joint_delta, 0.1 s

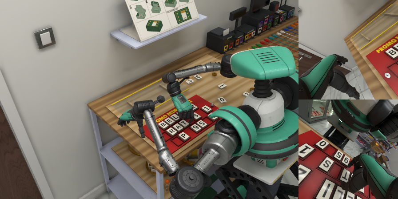R joints 106 -6 -89 67 128 -100 -102, 381 133 897, 0 0 -100, -100 2 0, 33, tips 15 14 124, 14 80 125, 6 44 69, -10 41 60, -22 40 54. L joints 104 108 -70 126 90 -71 20, 419 415 981, -1 0 -100, -100 0 1, 96, tips 15 12 123, 21 -106 124, 4 -106 125, -13 -107 122, -28 -104 102. Torso joints 163. Base. Camera -390 949 1898, 62 -48 -62, -64 -77 -5

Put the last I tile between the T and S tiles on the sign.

R518590502584525538565501t500499500i500501500m500500504r500500501l500499503 L501499502500500498501500 B500500500
